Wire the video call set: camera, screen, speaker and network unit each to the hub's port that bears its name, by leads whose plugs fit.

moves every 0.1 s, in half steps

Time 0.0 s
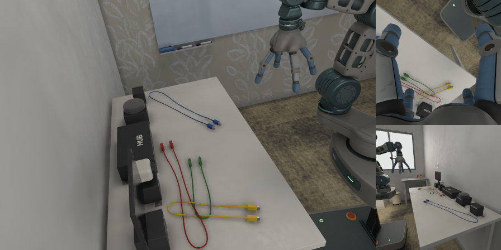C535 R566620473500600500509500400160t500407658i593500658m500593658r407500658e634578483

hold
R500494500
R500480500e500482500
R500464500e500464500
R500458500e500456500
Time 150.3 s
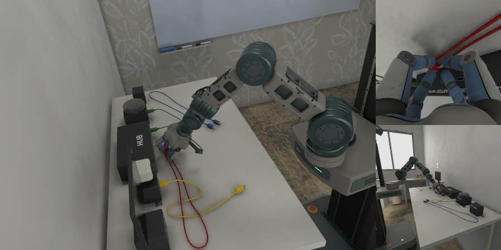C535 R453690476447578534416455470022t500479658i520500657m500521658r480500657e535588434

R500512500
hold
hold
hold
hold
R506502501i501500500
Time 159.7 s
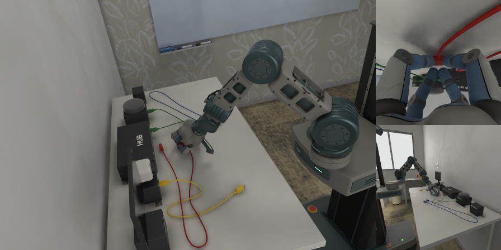C535 R466689487447569549416450481015t500478655i523500656m500512657r488500658e540587434

R500458500
R500470500
hold
hold
hold
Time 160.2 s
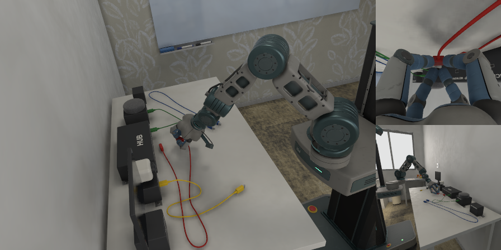C535 R466683487447569549416450481015t500478655i523500656m500512657r488500658e543584433

R503474485500496500500
R506448464500490500500
R513430437500482500500
R517428416500476500500
R522440396498470500500
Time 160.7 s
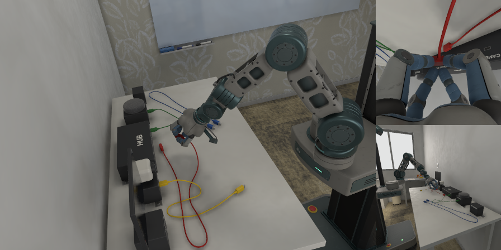C535 R469670475441569542419449471015t500478655i523500656m500512657r488500658e555575426

R524458386498466500500
R523472380500462500500
R523480378500462500500
R522488376500460500500
R522494376500460498500
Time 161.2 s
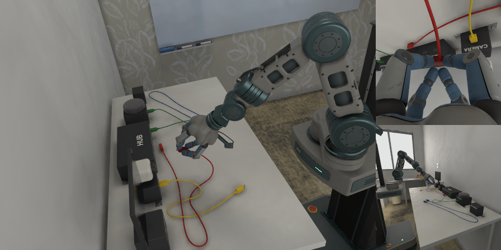C535 R475662442430569520434449445015t500478655i523500656m500512657r488500658e572569417

R522502376500460498500e539498481
R522508374498460500500e529502483
R520512374498464500500e519502480
R518518377500466500500e506504479
R513524378500470500500
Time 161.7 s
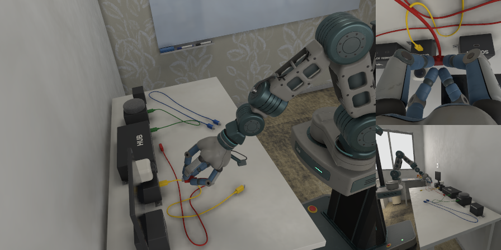C535 R480664408428569496456449426015t500478655i523500656m500512657r488500658e579569412

R503528382498474500500
R484526399498482500500
R470524422500490500500
R461518454
R464510480
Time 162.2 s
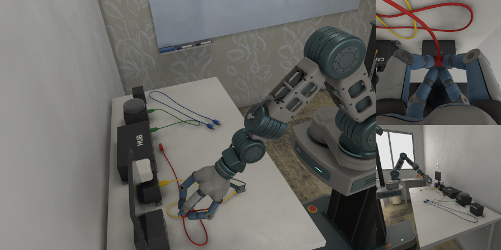C535 R475671384429569485467449421015t500478655i523500656m500512657r488500658e570574404

R479504496
R494500499
hold
hold
hold
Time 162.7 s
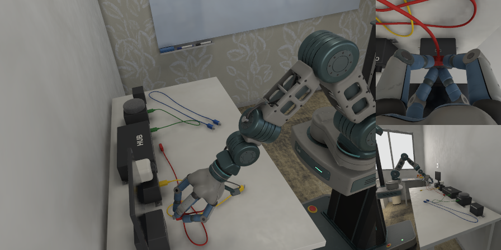C535 R473671383429569485467449421015t500478655i523500656m500512657r488500658e568575404

hold
R496512501498498498500
R492524501
R488534502497500496500
R487538498495500497500
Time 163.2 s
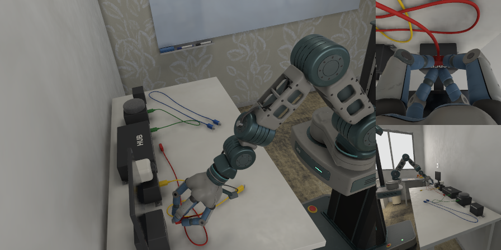C535 R471677383431570484466448421015t500478655i523500656m500512657r488500658e564577404

R483534497495500497500
R484526499
R487512498
R494504499
R496502499
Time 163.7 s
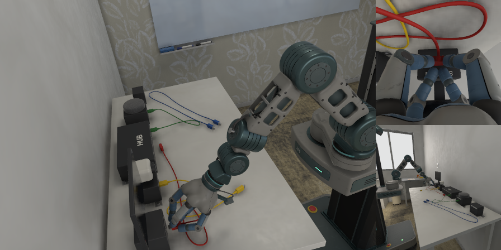C535 R468682383432571482465447422015t500478655i523500656m500512657r488500658e558580404

hold
hold
hold
R496498501
R492500499498498500500
R489500498
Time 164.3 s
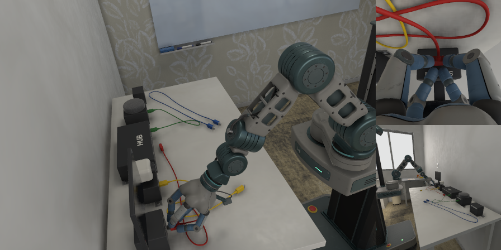C535 R466682382432571481466447422015t500478655i523500656m500512657r488500658e557580404

R489500498
R491502497
R489502498
R487502498500500502500
R487502498
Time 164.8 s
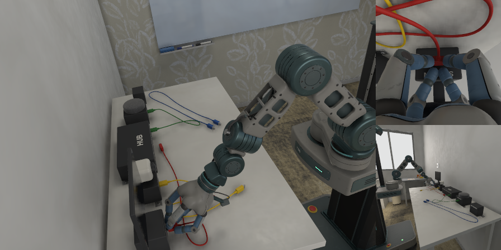C535 R465682382432571481466447422015t500478655i523500656m500512657r488500658e555581404

hold
R490500500
hold
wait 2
R494500501498500511500
R496500501495500519500
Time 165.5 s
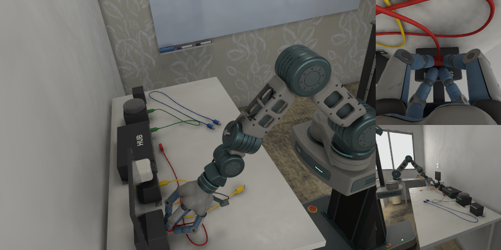C535 R465682382430569481468446422015t500478655i523500656m500512657r488500658e555582404

R496500501494502521500
R496500501495502519500e506514499
R490498500498500513500
R484498499499500506500
R479498498
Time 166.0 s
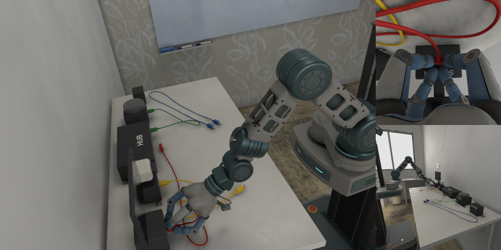C535 R465682382423560480474441424015t500478655i523500656m500512657r488500658e555584404

R477498498
R473498497i464500476
R471498497i471500483
Rm500501501
R475498496m500502503r497500502
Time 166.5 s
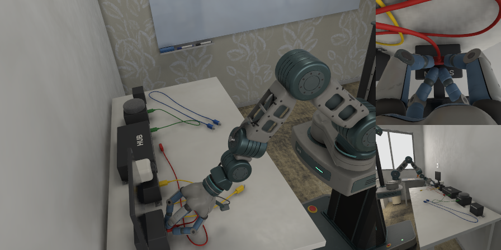C535 R464682382423561479474441424013t500479655i525500656m500511656r490500656e554585404

Rm500503504r495500503
Ri474500486r493500504
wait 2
Rt500491500i511500500m500504501r498500501
Rt500484499i510500498m500506500
Rt500480498m500508500r497500501
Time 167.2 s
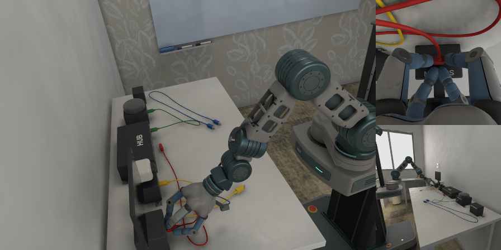C535 R464682382423560479474440424018t500472655i530500656m500510656r490500656e554585404

Rt500487499i508500498m500510502r495500502
Rt500503501i500500501m500511505r492500504
Rt500510502i497500502m500508506r490500506
hold
hold
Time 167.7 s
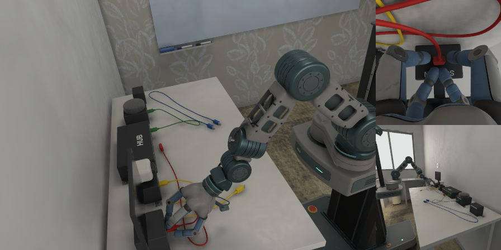C535 R464683382423560479474440424022t500469655i533500656m500510655r491500656e554585404

hold
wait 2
R487494498
R500492500
R511490502
R519488505t500502500i499500500m500500501r498500500
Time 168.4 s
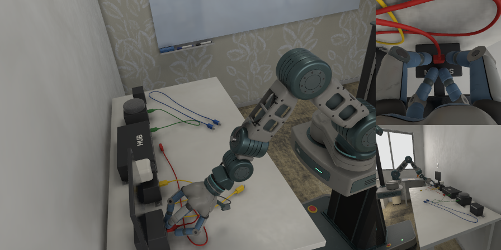C535 R465681382422559479474440424025t500470656i532500656m500515659r486500659e556584404

R515494505m500495499r502500498
Rt500501501m500495498
Rt500499502
Ri500500501
Rt500498501m500506500r495500500
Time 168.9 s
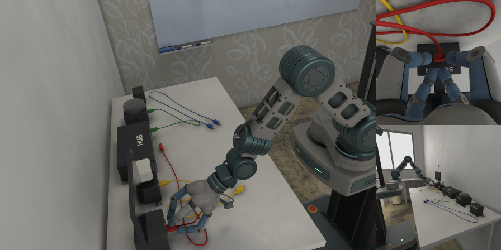C535 R467681383422559479474440424022t500471657i531500657m500512658r487500658e558582404

hold
hold
hold
hold
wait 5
R506502501503500493500
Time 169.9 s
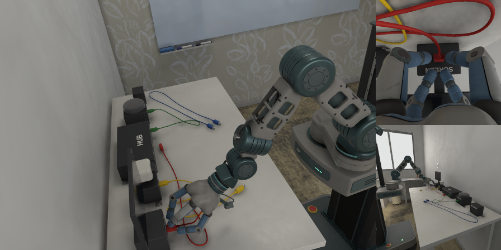C535 R467681383422559479474440424029t500470658i531500657m500518658r482500658e558583404

R510502500508500486500
R513502502509502484500
R514504501509502484500
R521508502506500489500
R525512506
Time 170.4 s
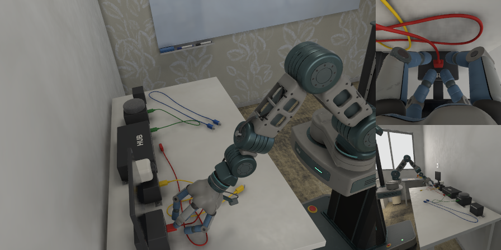C535 R471682383430569484467449421029t500470658i531500657m500518658r482500658e560580403

R521520504
R508524501
R496520499
R487508498
R484502499
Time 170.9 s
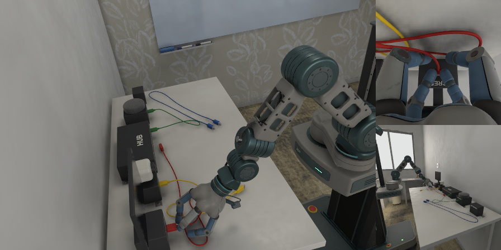C535 R473687383430570484467449421028t500470658i531500657m500516657r484500657e558582403

R479498498m500501500r499500500
R471498495m500504500r496500501
R468496494m500509502r491500503
R471496495m500514505r486500506
R473498495m500519507r483500507
R473498497r482500507
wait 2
